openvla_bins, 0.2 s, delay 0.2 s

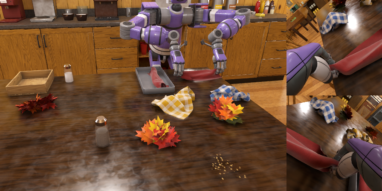R 216 -131 1343, 0 90 44, 18 43 -88, 0, tips 16 43 122, 21 57 126, 4 55 125, -12 50 122. L 454 -150 1381, 1 90 44, -18 -44 88, 0, tips 16 -46 121, 20 -61 126, 4 -58 125, -13 -54 122. Base. Camera 1258, 0 -90 -44

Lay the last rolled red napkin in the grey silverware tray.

128 123 126 128 128 128 0 128 128 128 128 128 128 128 128 128 128 128 128 128 123 126 128 128 128 0 128 128 128 128 128 128 128 128 128 128 128 128 128 128 128
